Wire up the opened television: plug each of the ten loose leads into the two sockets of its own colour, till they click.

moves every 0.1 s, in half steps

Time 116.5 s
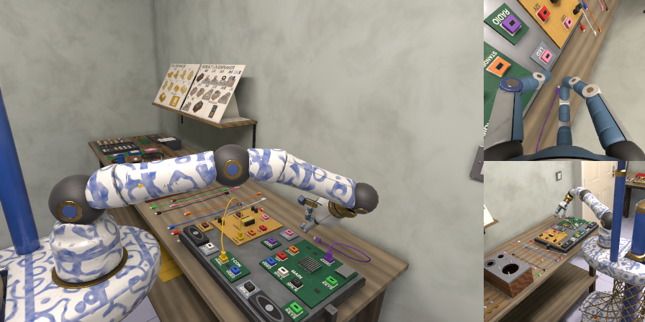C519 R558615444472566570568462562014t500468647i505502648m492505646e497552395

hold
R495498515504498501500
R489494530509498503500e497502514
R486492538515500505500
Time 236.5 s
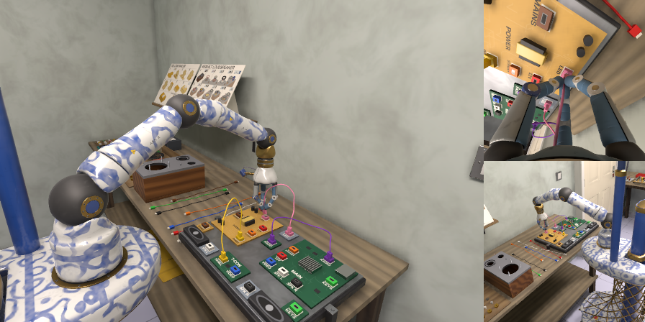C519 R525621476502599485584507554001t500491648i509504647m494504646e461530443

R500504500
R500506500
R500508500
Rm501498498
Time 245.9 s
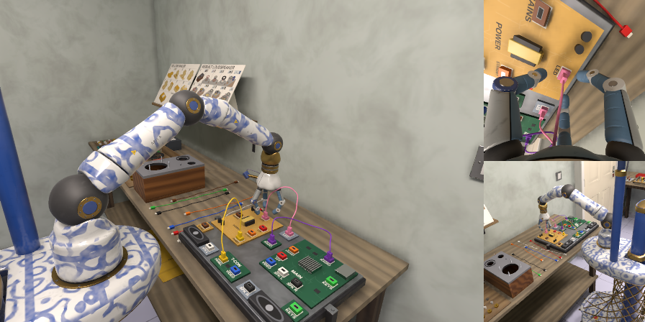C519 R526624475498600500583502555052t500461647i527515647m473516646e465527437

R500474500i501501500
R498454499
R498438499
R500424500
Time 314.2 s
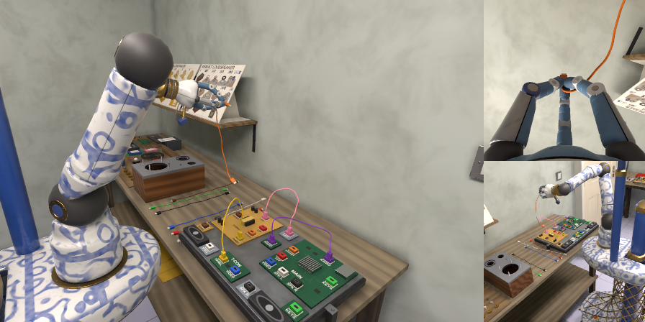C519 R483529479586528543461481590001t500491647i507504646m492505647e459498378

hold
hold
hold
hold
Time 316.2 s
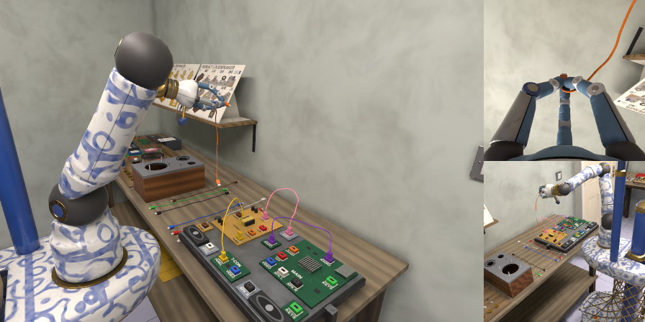C519 R483529480586528543461481590001t500491647i507504646m492505647e459498378

hold
hold
hold
hold
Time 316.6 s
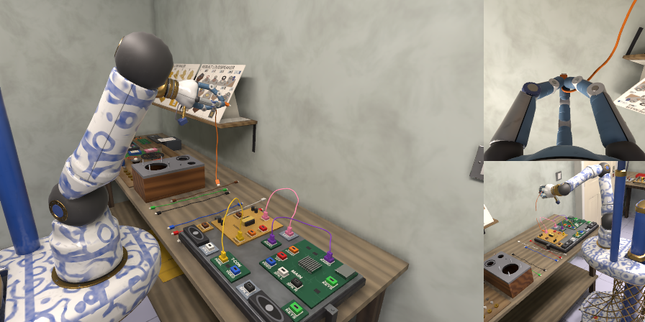C519 R483529480586528543461481590001t500491647i507504646m492505647e459498378

hold
hold
R509502505506492502500
R517502511509486503500
R528504517513478505500
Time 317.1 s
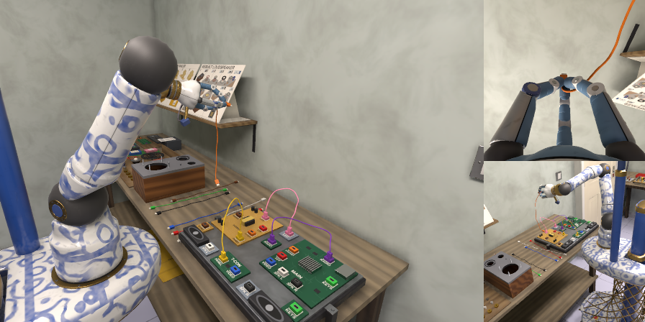C519 R485529481583528548457477587001t500491647i507504646m492505647e463501376

R534508525517472506500
R545510529523464506500
R553510536527456508500e571586441
R557510538529452508500e555582441
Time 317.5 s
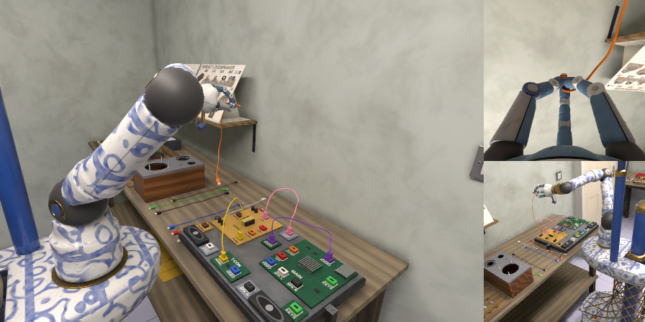C519 R493531489566523572438462569001t500491647i507504646m492505647e476514366

R556510539529452508500e544576448
R556512539530452506500e543578464
R554516539523454506500e536564483
R544528531493472502500e478464509
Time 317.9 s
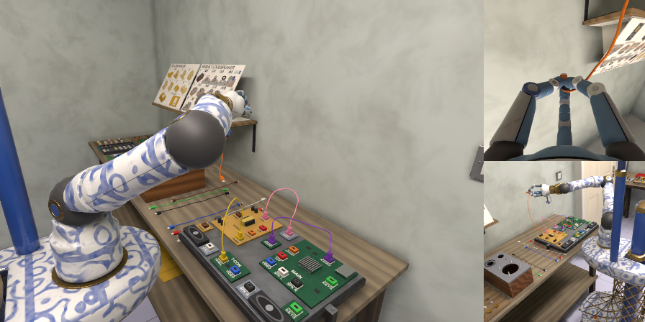C519 R504533499536509593423446535001t500491647i507504646m492505647e485529359

R532534524465488498500
R519528524457498495500
R517524523460500494500
R517524523462500495500e357390631
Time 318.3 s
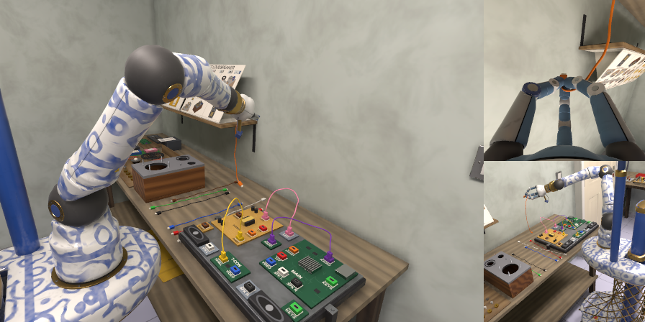C519 R510542504532534589420460544001t500491647i507504646m492505647e462500374

R513512517466500494500
R512506513469502493500
R515508512470502495500
R517520517463502495500
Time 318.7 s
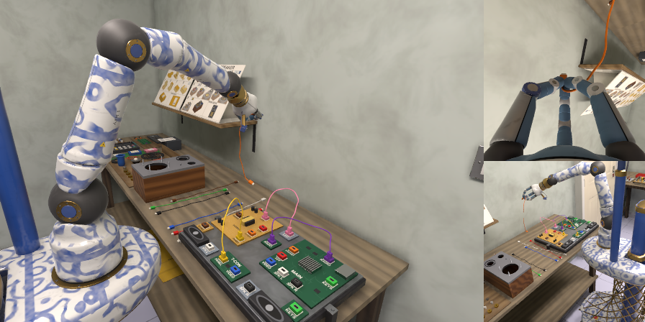C519 R513544508533552579418475551001t500491647i507504646m492505647e444491396

R523530525454502492500
R525536530448504492500
R527538531446504491500
R520546522458502493500
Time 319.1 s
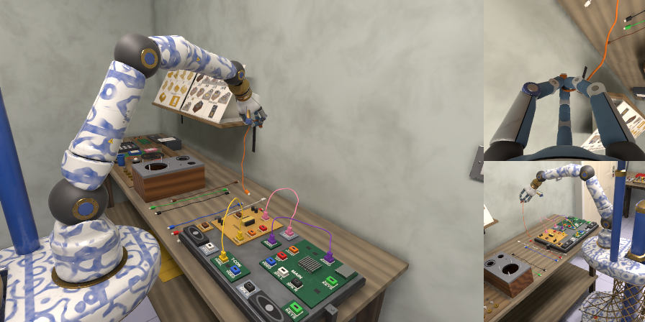C519 R518551513537574555417500556001t500491647i507504646m492505647e445497414

R509558510477502498500
R502564494488502504500
R497566480488500510500
R496560464484500514500
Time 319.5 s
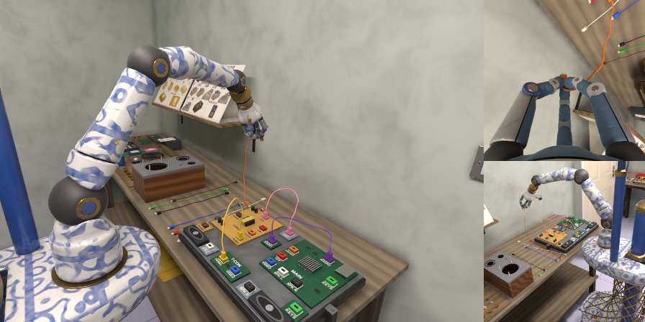C519 R519565512536582544418505556001t500491647i507504646m492505647e448501420

R494544447482500515500
R493532436480500514500
R492524433479500516500
R492522433481500517500
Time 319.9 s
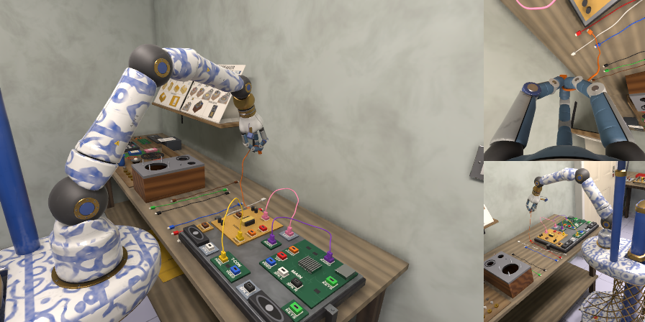C519 R517573499526591531417505556001t500491647i507504646m492505647e449500417

R493522431481500517500
R494522430479500516500
R495522432479500516500
R493524431482500515500
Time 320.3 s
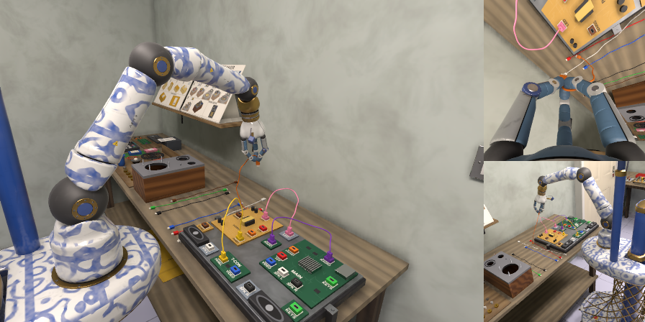C519 R515578483515597518417503555001t500491647i507504646m492505647e451500414

R493526431484500514500
R494530434488500509500
R495536437494500504500
R494542440497500503500
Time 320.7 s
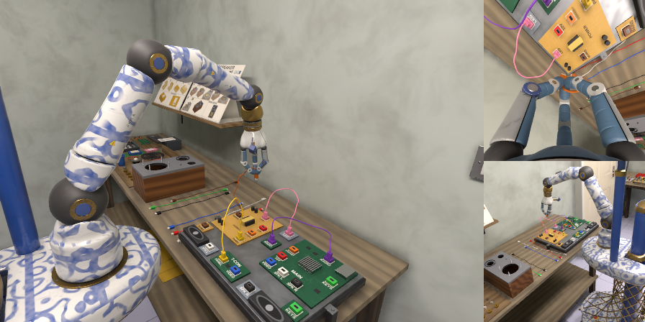C519 R514584470509599510417502555001t500491647i507504646m492505647e451498410

R495546445
R497552450
R497558454
R497560461
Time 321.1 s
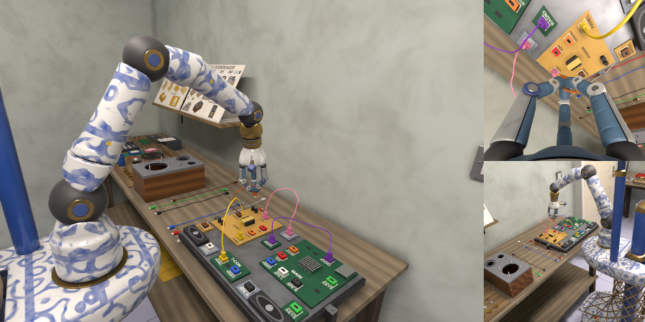C519 R513597457508599510417501555001t500491647i507504646m492505647e451497406

R497562467
R497560473
R497554480
R498544487
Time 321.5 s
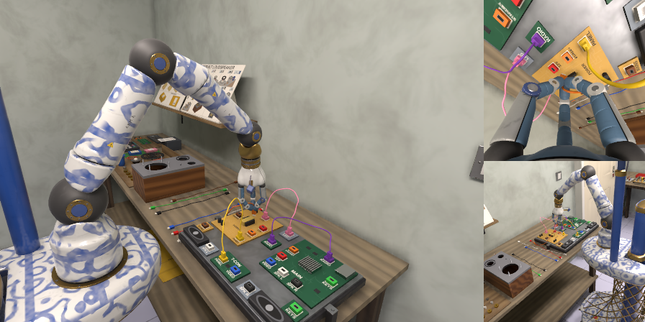C519 R512610451508599509417501555001t500491647i507504646m492505647e455499406

R499534491
R498520495
R499508497
hold
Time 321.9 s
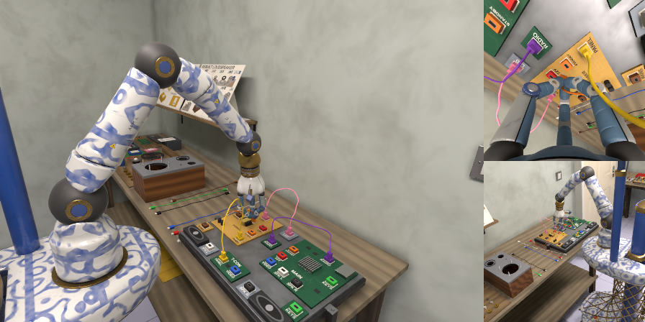C519 R512615449508599509417501555001t500491647i507504646m492505647e457500407

hold
R500500500
R504506495505500510500
R509512488509498522500
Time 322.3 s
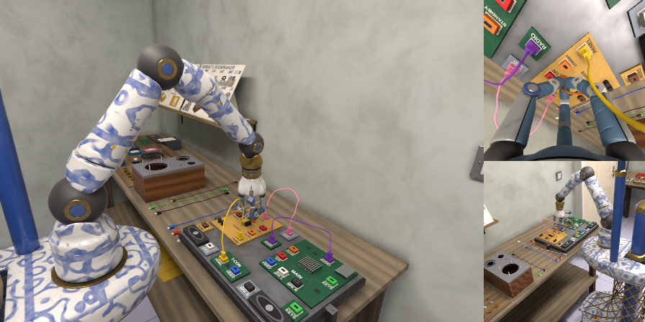C519 R512616449503599511417496555001t500491647i507504646m492505647e458501406

R513516481511498534500
R512518483515498542500
R510518489514500533500
R506518494510500520500
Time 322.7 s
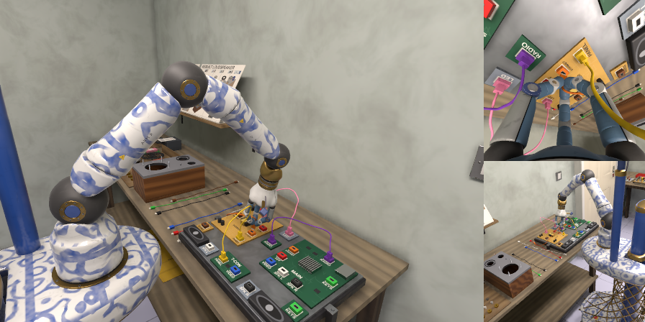C519 R514620446478595520420470553001t500491647i507504646m492505647e472509400

R499514502
R498510506
hold
hold
hold
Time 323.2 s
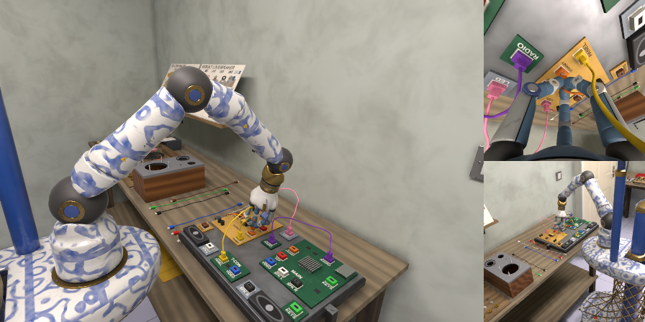C519 R514621447476595521421468552001t500491647i507504646m492505647e474512400

R497500501
hold
R499502504
R499504504
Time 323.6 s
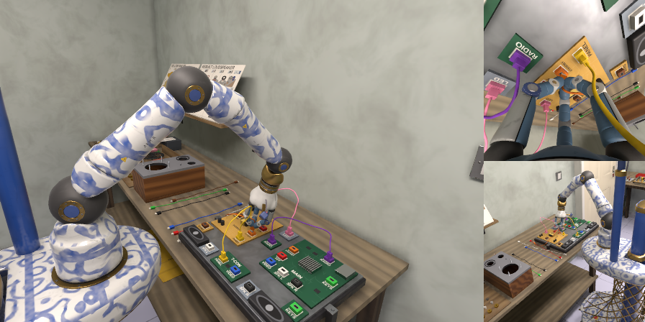C519 R514622447476595521421468552001t500491647i507504646m492505647e474512400

R499504502
R499502502
R499502502
R500502500
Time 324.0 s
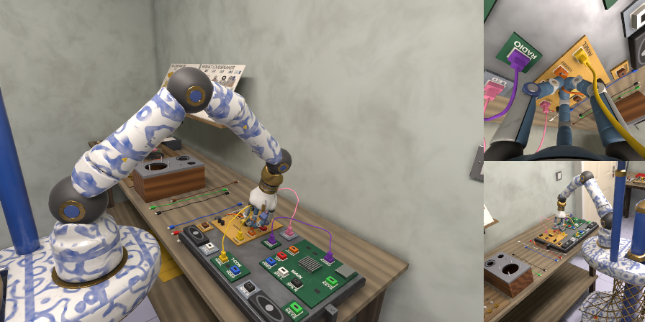C519 R513622448476595521421468552001t500491647i507504646m492505647e474512401

hold
R501502498499504502500
R499502497499518502500m506495496
R499502496500534500500m507494495
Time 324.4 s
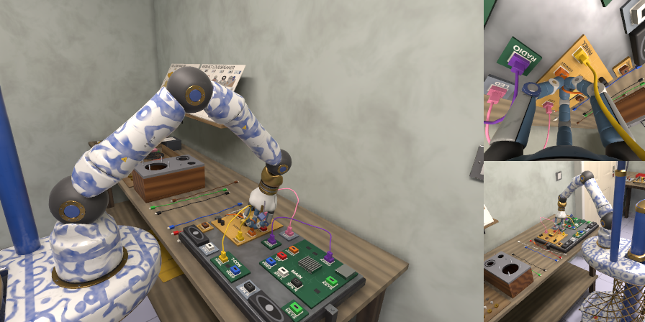C519 R513623447477595523427468560001t500491647i507504646m492505647e474512400

R498500495500542500500m510493494
R498500495500542500500m512491492
R497500497500542500500m509494495
R497498497500542500500m505497497
